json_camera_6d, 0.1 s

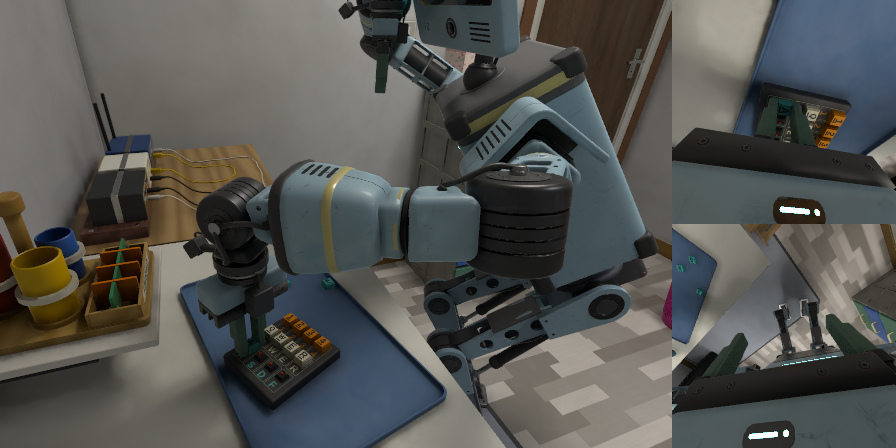R 97 -303 850, -2 88 48, 14 -47 87, 110. L -124 169 577, -2 88 47, 70 -32 64, 18. Base. Camera 467, 2 -88 -48
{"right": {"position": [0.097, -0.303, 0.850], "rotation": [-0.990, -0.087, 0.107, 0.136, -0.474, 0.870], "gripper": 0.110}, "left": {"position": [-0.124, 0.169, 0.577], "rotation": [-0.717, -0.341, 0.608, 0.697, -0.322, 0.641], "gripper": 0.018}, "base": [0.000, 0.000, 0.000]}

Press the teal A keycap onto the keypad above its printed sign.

{"right": {"position": [0.096, -0.302, 0.850], "rotation": [-0.990, -0.086, 0.108, 0.136, -0.474, 0.870], "gripper": 0.110}, "left": {"position": [-0.124, 0.180, 0.582], "rotation": [-0.717, -0.339, 0.609, 0.697, -0.328, 0.638], "gripper": 0.009}, "base": [0.000, 0.000, 0.000]}
